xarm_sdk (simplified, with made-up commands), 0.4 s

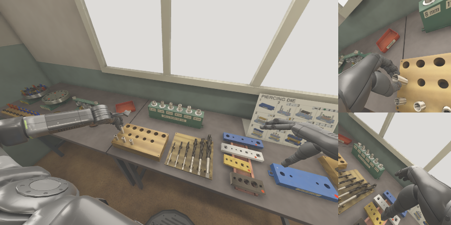R 385 -207 314, 24 29 -93, 81 46 36, 96, tips 15 -12 123, 21 106 124, 4 106 125, -13 107 122, -28 104 102. L 394 482 104, 0 0 -100, -84 -55 0, 14, tips 15 -31 124, 24 -61 126, 6 -60 125, -9 -40 62, -21 -39 56. Base. Head 21 41. Camera 70 32 626, 70 28 -65, 36 -93 0
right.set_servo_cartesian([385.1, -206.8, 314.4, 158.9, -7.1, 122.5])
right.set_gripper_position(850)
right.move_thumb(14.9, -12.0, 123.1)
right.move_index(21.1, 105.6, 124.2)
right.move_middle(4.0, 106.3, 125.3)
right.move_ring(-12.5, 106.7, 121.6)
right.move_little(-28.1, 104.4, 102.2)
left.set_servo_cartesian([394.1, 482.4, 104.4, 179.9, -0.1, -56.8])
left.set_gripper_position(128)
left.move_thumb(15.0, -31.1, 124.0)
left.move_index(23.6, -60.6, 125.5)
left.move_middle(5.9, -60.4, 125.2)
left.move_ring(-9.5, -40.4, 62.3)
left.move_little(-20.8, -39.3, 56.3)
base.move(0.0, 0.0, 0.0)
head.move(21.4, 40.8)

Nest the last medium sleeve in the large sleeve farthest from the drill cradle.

right.set_servo_cartesian([385.2, -206.7, 314.4, 158.9, -7.2, 122.5])
left.set_servo_cartesian([399.4, 481.2, 174.6, 180.0, -0.1, -56.8])
left.set_gripper_position(0)
left.move_thumb(16.9, -50.9, 117.2)
left.move_index(21.5, -48.7, 121.7)
left.move_middle(5.4, -50.2, 121.2)
left.move_ring(-10.0, -40.9, 58.1)
left.move_little(-20.7, -39.4, 53.6)
base.move(0.0, 0.1, 0.0)
head.move(21.5, 40.7)
